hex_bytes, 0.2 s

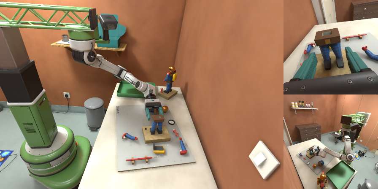R 118 582 682, 17 30 -94, -98 0 -18, 72. Base. Camera 699, 3 53 85, 100 -6 0

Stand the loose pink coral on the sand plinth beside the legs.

8087FE7598008008003D1800800800
